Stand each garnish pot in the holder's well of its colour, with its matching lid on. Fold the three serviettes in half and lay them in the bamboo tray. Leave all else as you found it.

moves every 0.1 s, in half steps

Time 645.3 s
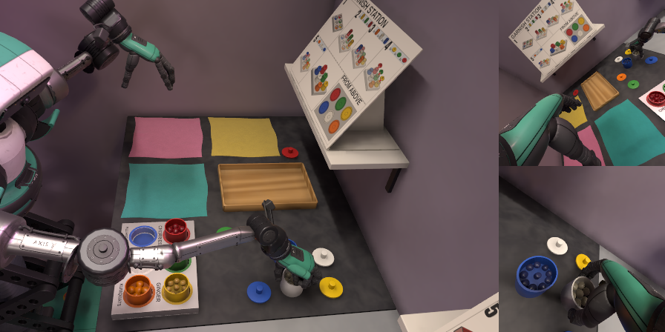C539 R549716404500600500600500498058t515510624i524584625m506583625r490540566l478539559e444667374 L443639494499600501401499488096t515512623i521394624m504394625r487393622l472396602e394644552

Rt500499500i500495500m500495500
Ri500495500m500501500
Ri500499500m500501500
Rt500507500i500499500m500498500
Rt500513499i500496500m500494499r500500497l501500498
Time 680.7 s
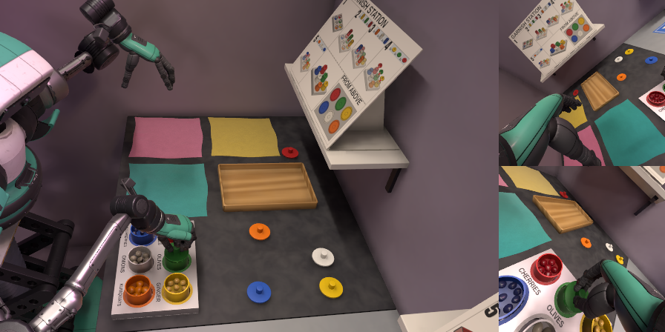C539 R473707416500600500590500545007t515533624i524553625m506559625r490543556l478542551e420670326 L443638494499600501401499488096t515512623i521394624m504394625r487393622l472396602e394644552

R498506500
R500506500
hold
hold
Rt500507499m500495498
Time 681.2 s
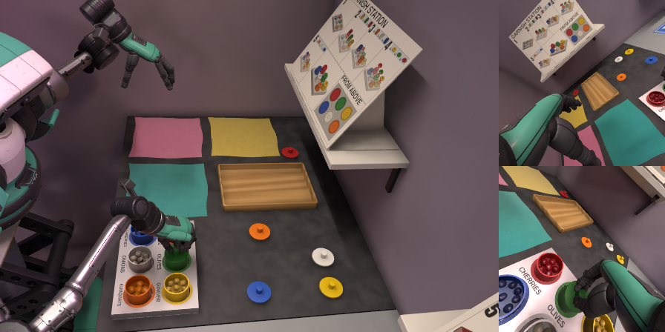C539 R473708416500600500590500545008t515533624i524553625m506559625r490543556l478542551e420670326 L443639494499600501401499488096t515512623i521394624m504394625r487393622l472396602e394644552

Rt500502500m500498500
Rt500499500i500501500m500501500
Ri500502500m500501500
Rt500498499i500503500m500502499
Rt500498500i500503500m500502500
Rt500494500i500507500m500506500r500499502l500499501
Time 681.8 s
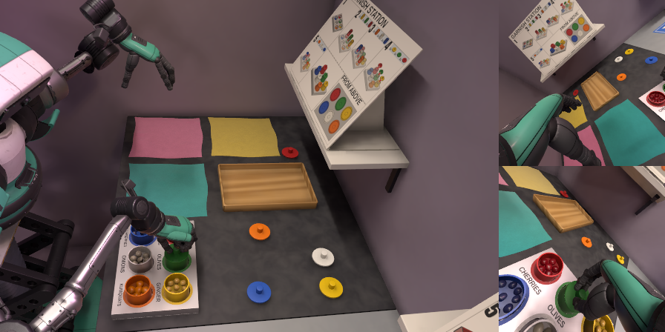C539 R473708416500600500590501545013t515530624i524556625m506562625r490543556l478542551e420670326 L443639494499600501401499488096t515512623i521394624m504394625r487393622l472396602e394644552

Rt500490500i501517500m500511500r500497503
Rt500488500i500516500m500508500r500498506l501498505
Ri500510500r500499504l501499503
Rt500498500i499505500r500500503l501499506
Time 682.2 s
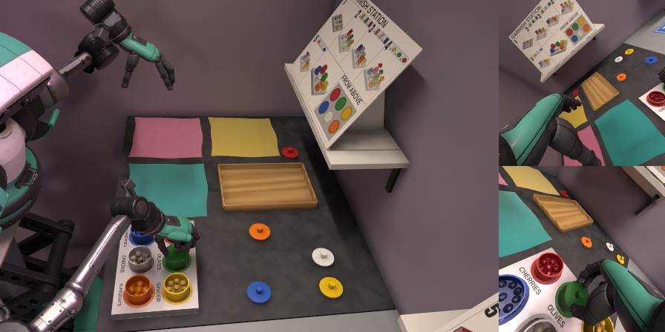C539 R473708416500600500590501545037t515519624i524571625m506571625r490540561l479540555e420670326 L443639494499600501401499488096t515512623i521394624m504394625r487393622l472396602e394644552

Rt500503501r500500502
Ri500502501r500500502l500499504
Rr500500502l500500502
Rt500505499i500499500m500499500r500500503
R500502500t500501500i500498500m500501501
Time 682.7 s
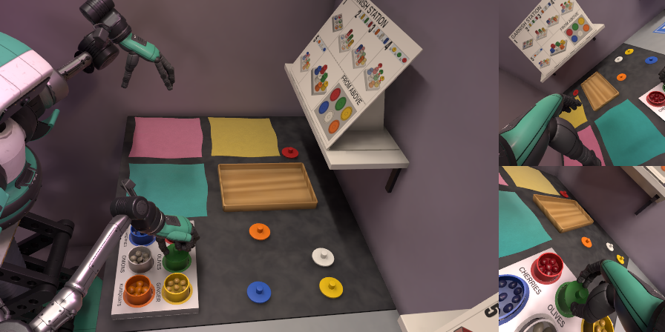C539 R473708416500600500590501545035t515522625i524574626m506571625r490540564l478539559e420670326 L443638494499600501401499488096t515512623i521394624m504394625r487393622l472396602e394644552

Rt500501500i500497500
Rt500499500
hold
R498496498t500498500
R498488498t500499500
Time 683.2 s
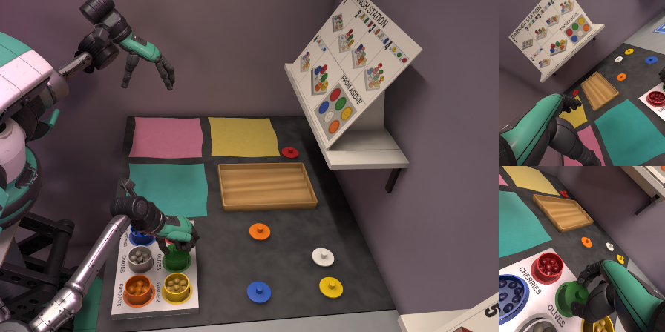C539 R473707415500600500590501545034t515522624i524571626m506571626r490540566l478539560e420670325 L443639494499600501401499488096t515512623i521394624m504394625r487393622l472396602e394644552

R500476500t500499500i500501500m501501500
R500468500m500501500
R506466499t500499500i500502500
R512472496500502500500
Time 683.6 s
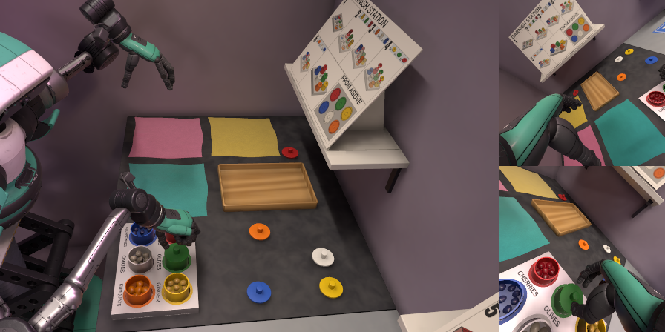C539 R473701415500600500590500544036t515521625i524572626m506572626r490540566l478539560e421668326 L443638494499600501401499488096t515512623i521394624m504394625r487393622l472396602e394644552

R525478488500506500500t500499500m500501500
R540480482500510500500
R555480476500512500500
R570484470500516500500
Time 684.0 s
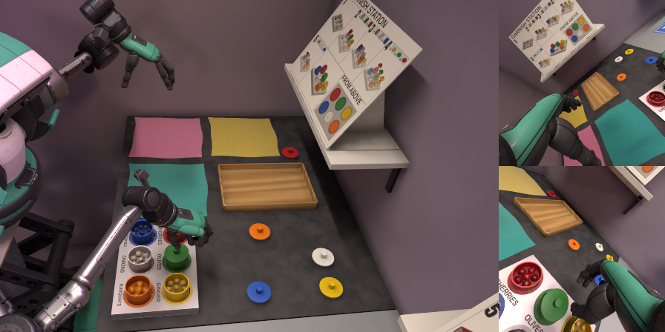C539 R482697411499600500593501538037t515521624i524573626m506573626r490540566l478539560e422667327 L443639494499600501401499488096t515512623i521394624m504394625r487393622l472396602e394644552

R582486466500520500500
R593490460500522500500
R589494461500520498500
R572496467500518498500
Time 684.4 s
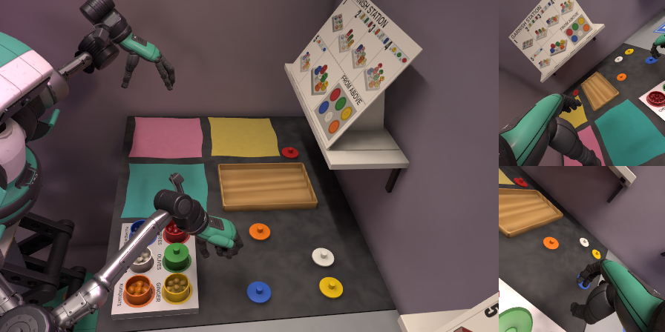C539 R501695404499600500597501524037t515521624i524573626m506573626r490540566l478539560e426667331 L443639494499600501401499488096t515512623i521394624m504394625r487393622l472396602e394644552

R546498479500512498500
R521500491
hold
hold
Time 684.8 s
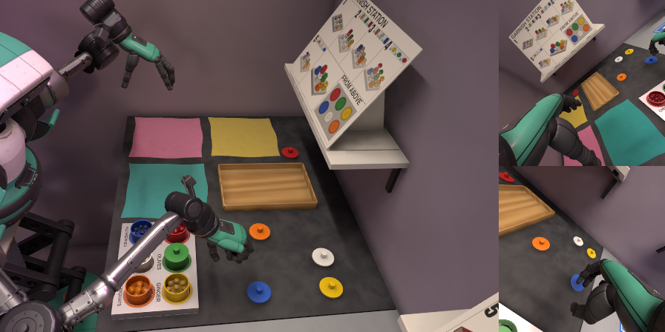C539 R505695402499600500598501520037t515521624i524573626m506573626r490540566l478539560e428667333 L443639494499600501401499488096t515512623i521394624m504394625r487393622l472396602e394644552

hold
hold
Li501500500r500508501l500501501
Li502500500m501500500r500538496l502520507
Li502500500m502500500r502563471l505552498
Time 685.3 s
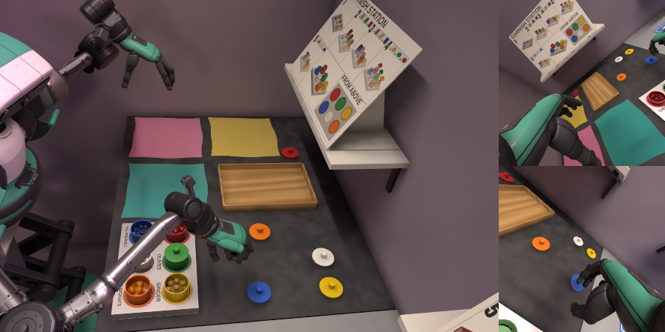C539 R505695402500600500598500520037t515521624i524573626m506573626r490540566l478539560e428667333 L443639494499600501401499488096t515512623i522395624m504394625r487419621l473408607e394644552

Lr502554450l507563471
Lr502527451l505542452
Lr501505473l502513461
Ll500499482
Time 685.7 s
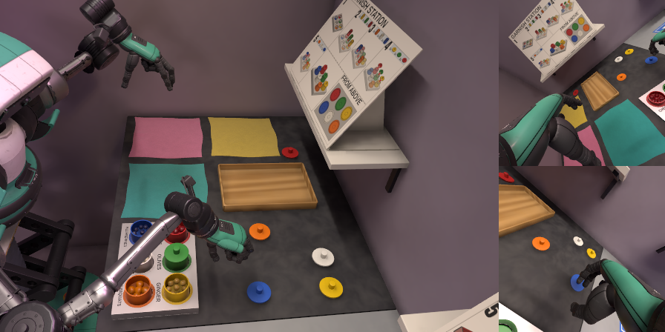C539 R505695402500600500598500520037t515521624i524573626m506573626r490540566l478539560e428667333 L443639494499600501401499488096t515512623i523394624m506394625r490460568l478461563e394644552

Lr501500498l500499496
Lr500500498l501500498 B502500500
B506501500
B513502500
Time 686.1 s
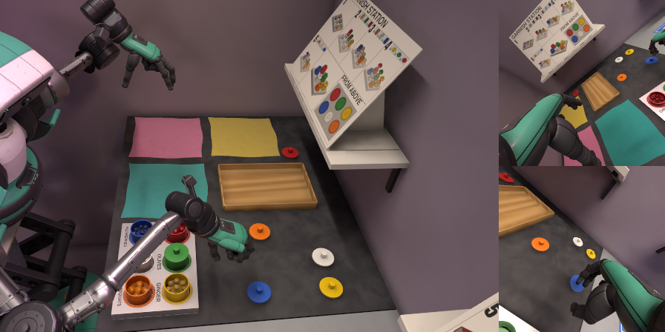C539 R506695402500600500598500520037t515521624i524573626m506573626r490540566l478539560e429667333 L444638494500600501401500488096t515512623i523394624m506394625r490460566l479461560e395644552

Lr500499500 B520503500
B527503500
B531503500
B535504501
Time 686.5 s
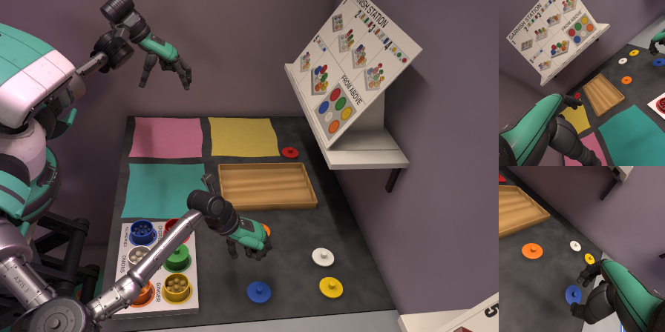C539 R518696405500600500598500520037t515521624i524573626m506573626r490540566l478539560e439667336 L456639497499600501401499488096t515512623i523394624m506394625r490460566l479461560e405644555

B536505501
B537505500
B535504500
B533504500
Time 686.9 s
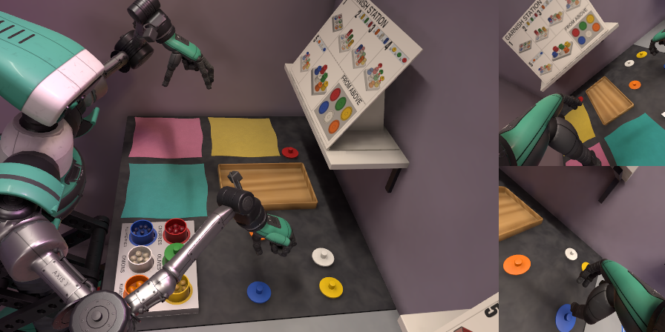C539 R533696409500600500598500521037t515521624i524573626m506573626r490540566l478539560e454667339 L471639501499600500401499487096t515512623i523394624m506394625r490460566l479461560e420644559

R498498498 B528503500
B523503500
B516502501
B509501500
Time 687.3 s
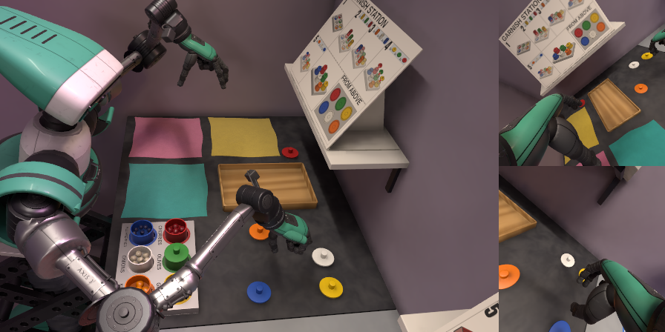C539 R541696412499600500598501521037t515521624i524573626m506573626r490540566l478539560e463667342 L479639503499600500401499487096t515512623i523394624m506394625r490460566l479461560e429644561

hold
hold
hold
hold
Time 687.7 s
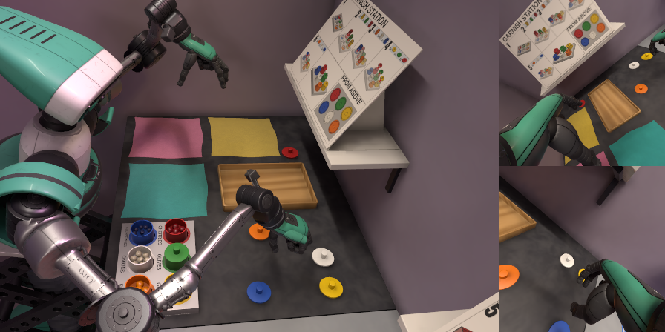C539 R541695411500600500598500521037t515521624i524573626m506573626r490540566l478539560e464666342 L479638503499600501401499488096t515512623i523394624m506394625r490460566l479461560e430644561

hold
R508502499500502500500 L516516500t500498501i500503501m500501500e493502505
R516504496500504500500 L530532500t500492502i500507502m500504500r500500499l500500499e483502510
R525506494500506500500 L549552501t500496501i501504501m500505500r500501500l500499500e480504513
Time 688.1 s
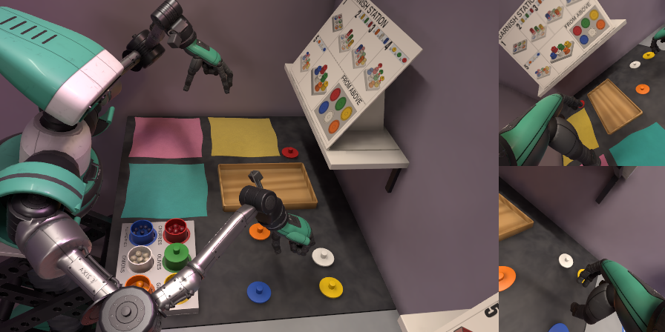C539 R543696411499600500598501519037t515521624i524573626m506573626r490540566l478539560e465667343 L483643503499600501401499488095t515508624i523399626m506396625r490460566l479461559e429644562

R531508494500506500500 L561564501500502498500t500490502i500508501m500507500r500500499l500500499e485512510
R533512493500508500500 L565570503t500498500i500501500m500502500r500500501l500500501
R533512491500508498500 L565570505t500496501i500501500m500502500r500499500
R531510492500508498500 L565570505t500483501i500506501m500509500r500500498l500500499
